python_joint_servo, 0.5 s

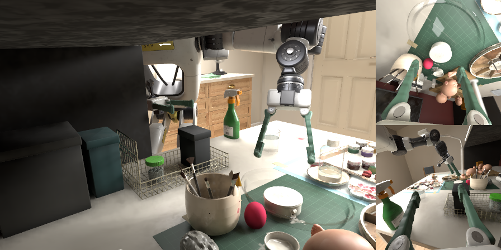R joints 70 16 -114 128 54 -26 -170, 328 165 183, 47 88 0, 88 -47 0, 106. L joints 106 65 -70 89 -68 -11 -85, 678 498 131, 43 -11 -90, 26 97 0, 106. Torso joints 365. Camera 1275 394 377, -94 -21 -27, -20 98 -5
right.servo_j([1.215, 0.280, -1.993, 2.230, 0.935, -0.459, -2.969])
right.gripper.move(0.106)
left.servo_j([1.845, 1.129, -1.217, 1.558, -1.193, -0.185, -1.490])
left.gripper.move(0.106)
torso.move(0.365)

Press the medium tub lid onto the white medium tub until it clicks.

right.servo_j([1.215, 0.279, -1.992, 2.229, 0.935, -0.460, -2.968])
left.servo_j([1.906, 1.298, -1.122, 1.834, -1.325, -0.126, -1.340])
